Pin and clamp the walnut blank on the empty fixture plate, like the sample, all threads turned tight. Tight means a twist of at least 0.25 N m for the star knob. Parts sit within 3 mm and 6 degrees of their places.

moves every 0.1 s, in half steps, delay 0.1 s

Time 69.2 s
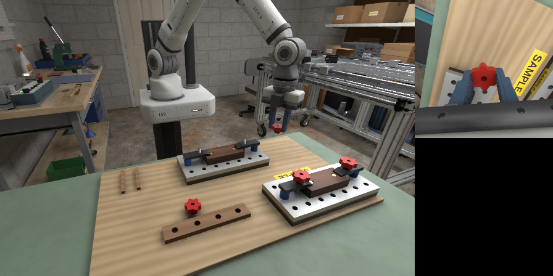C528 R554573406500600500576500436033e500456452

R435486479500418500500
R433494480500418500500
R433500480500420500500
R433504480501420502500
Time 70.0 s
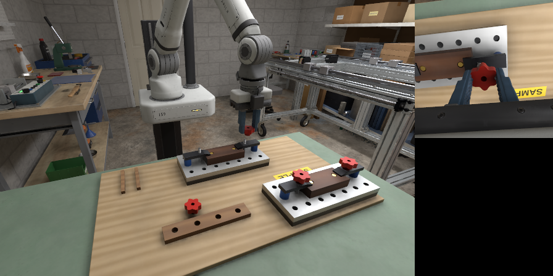C528 R529572399500600500593499537033e486449450

R496502500500492500500
hold
R500500500
hold
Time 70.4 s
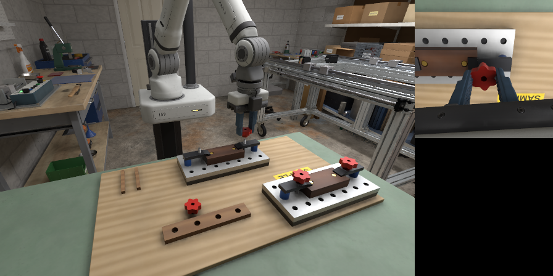C528 R528573398500600501590499543033e486449449

R500502500
R500506500
R500510500
R500512500
R500512500
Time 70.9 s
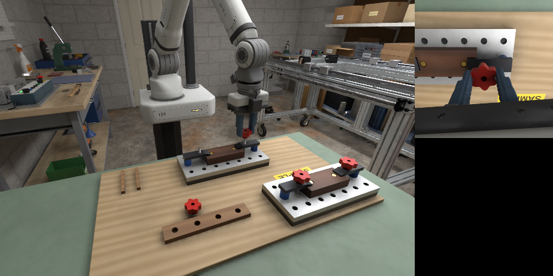C528 R528574398500600501590499543033e486450449

R500510500
R500510500
R500510500
R500512500
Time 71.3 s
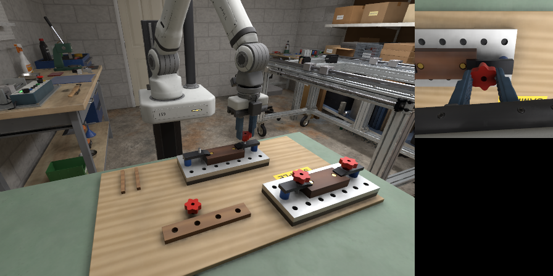C528 R528576398500600501590499543033e487451447

R500510500
hold
hold
R498504501500546500500
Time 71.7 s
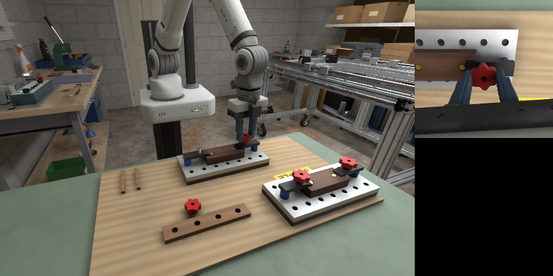C528 R528578398500600500590499543033e488452447

R498504501500590500500
R498504501500618500500
R498504501501624502500
R498504501501628502500
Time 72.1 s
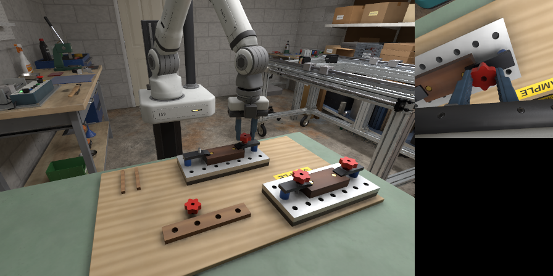C528 R528578398501600500600499494033e488452447

R498504501501628502500
R498504501501628502500
R498504501501628502500
R498504501501628502500
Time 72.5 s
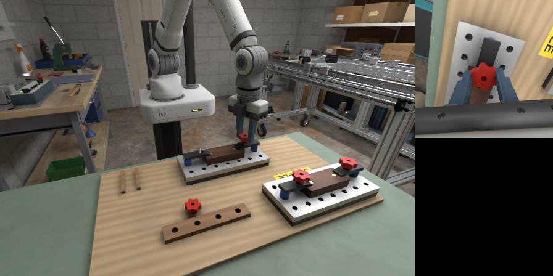C528 R528578398501600500558500418033e488452447

R498504501501628502500
R498504501501628502500
R498504501501628502500
R498504501501628502500
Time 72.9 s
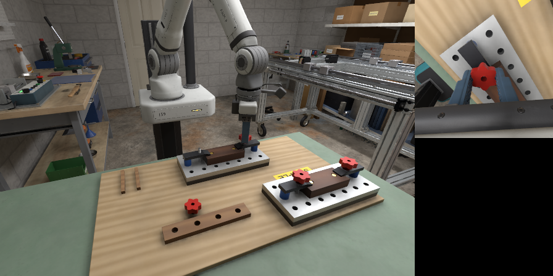C528 R528578398500600500483500401033e488452447

R498504501500628500500
R498504501502628499500
R498504501502628499500
R498504501500628500500
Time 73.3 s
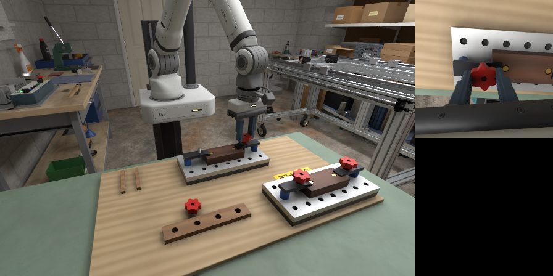C528 R528578398500600500408500461033e488452447

R498504501502630499500
R498504501502630499500
R498504501500628500500
R498504501500628500500
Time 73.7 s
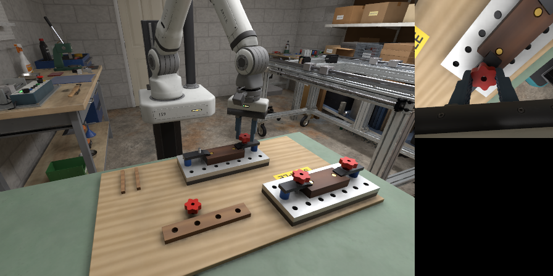C528 R528578398500600500413500549033e488452447

R498504501500628500500
R498504501500628500500
R498504501500626500500
R498504501500616500500
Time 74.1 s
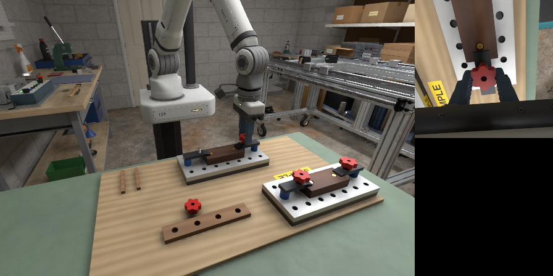C528 R528578398500600500472500596033e488452447

R498504501500600500500
R498504501500570500500
R498504501500542500512
R498504501500520500500
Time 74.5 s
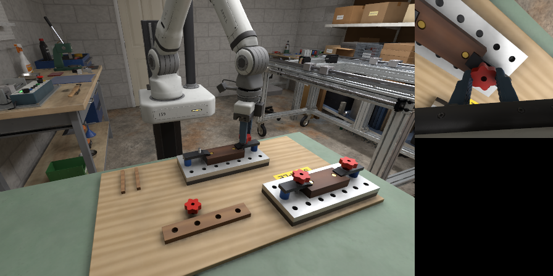C528 R528579398500600500549500587033e488452447

hold
hold
hold
hold
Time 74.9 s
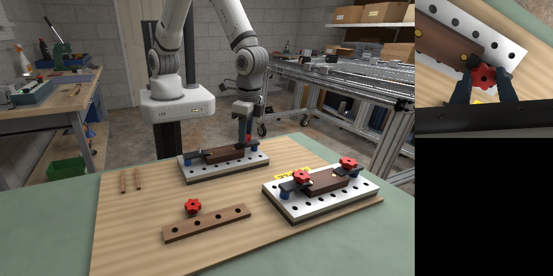C528 R528579398500600500557500582033e488452447

R500502500
hold
R500498500500494500500
R500498500500456500500
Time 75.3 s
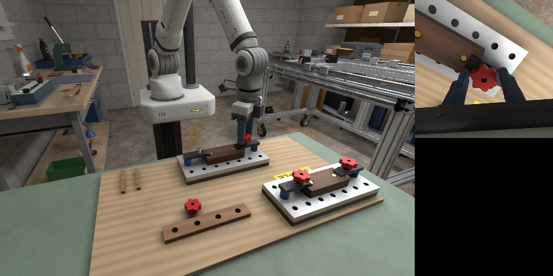C528 R528579398500600500557500582045e488452446

R500500500500414500500
R500500500500388500500
R500500500500380500500
R500498500500376500500
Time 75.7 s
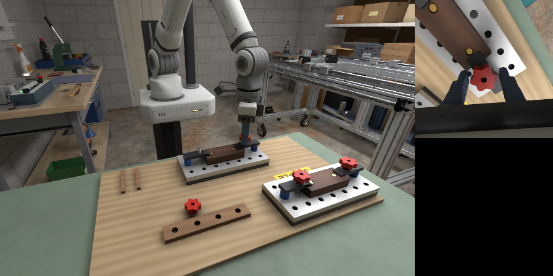C528 R528579398500600500520500598045e488452447

R500498500500376500500
R501500502502376499500
R500500500502374499500
R500500500500374500500
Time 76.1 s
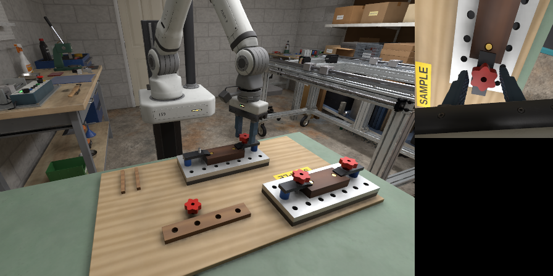C528 R528579398500600500430500571045e488452447

R498500501499376498500
R498500501500376500500
R500500500500376500500
R502500499500374500500
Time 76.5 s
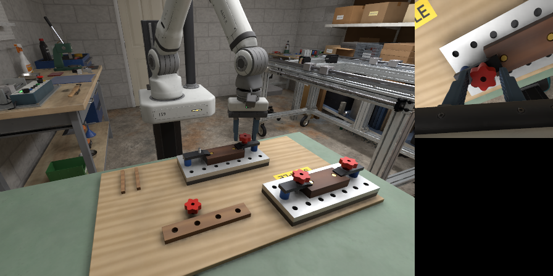C528 R528579398500600500400500491045e488452447

R500500500500374500500
R498500501500376500500
R500500500500376500500
R500498500500376500500
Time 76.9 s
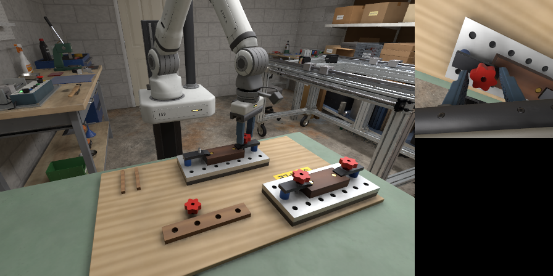C528 R528579398500600500444500417045e488452447

R500498500500376500500
R500500500500376500500
R500500500500374500500
R500500500500374500500
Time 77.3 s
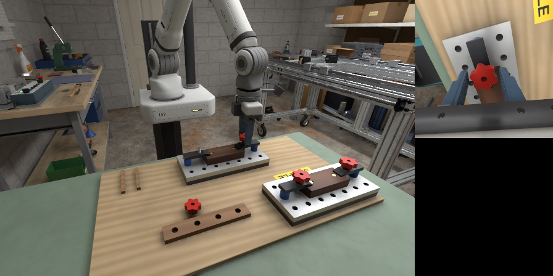C528 R528579398500600500528500404045e488452447

R500500500500378500500
R500500500500388500500
R500500500500404500500
R500498500500432500500
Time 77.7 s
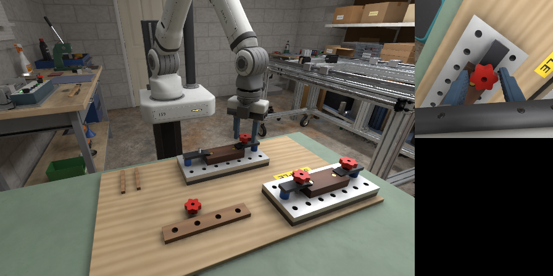C528 R528579398500600500591500458045e488452446

R499498503500460500460
R501500502500482500460
R500500500500494500460
R500500500500500500460
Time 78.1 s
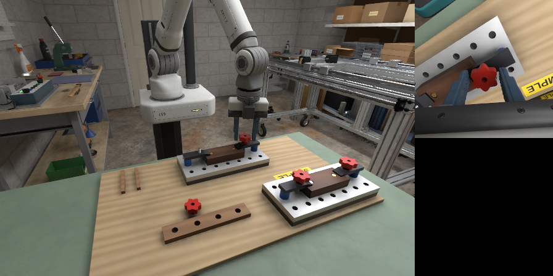C528 R528579398500600500600500492039e488452447

hold
hold
hold
hold
R500500500500544500500
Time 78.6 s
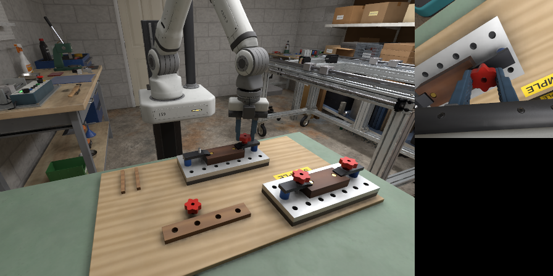C528 R528579398500600500600500492033e488452447

R500500500500590500500
R498500501500616500500
R497500499500622500500
R497500499500624500500
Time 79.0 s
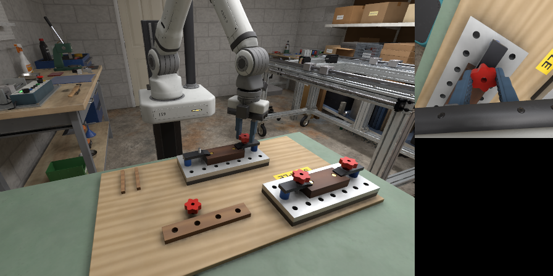C528 R528579398500600500577500436033e488452447

R498500501500624500500
R498500501500626500500
R498500501500626500500
R498500501500626500500
